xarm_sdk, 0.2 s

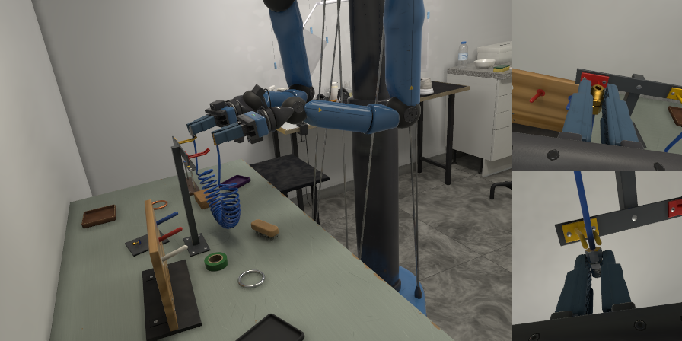R 522 -175 331, 99 -8 -11, 8 100 0, 15. L 545 -22 332, 93 -35 -11, -36 -93 0, 15. Base. Camera 1110 823 622, -58 -73 -36, -74 66 -13
right.set_servo_cartesian([521.8, -175.1, 331.1, 178.9, 83.8, 174.3])
right.set_gripper_position(134)
left.set_servo_cartesian([545.4, -22.1, 332.4, -178.9, -83.9, -22.1])
left.set_gripper_position(134)
base.move(0.0, 0.0, 0.0)

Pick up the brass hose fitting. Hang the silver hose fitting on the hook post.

right.set_servo_cartesian([535.2, -180.7, 328.7, 178.9, 83.8, 174.2])
right.set_gripper_position(0)
left.set_servo_cartesian([545.2, -22.1, 332.6, -178.6, -83.9, -22.3])
left.set_gripper_position(11)
base.move(0.1, 0.0, 0.0)
